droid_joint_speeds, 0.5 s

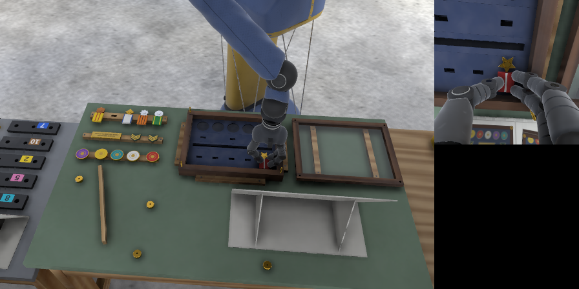R joints -35 123 11 105 -56 18 74, 652 -622 45, 0 0 -100, 64 77 0, 12, tips 0 -16 176, 15 18 178, -15 18 178. Torso joints 630. Base. Camera 1184 -1227 1094, -50 38 -78, 59 81 1

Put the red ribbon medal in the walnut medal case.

[0.02, 0.00, 0.00, 0.01, -0.01, 0.01, 0.00, 0.82, 0.000, -0.060, 0.020, 0.000, 0.042, 0.014, 0.000, 0.046, 0.015, 0.000, 0.000, 0.000, 0.000]
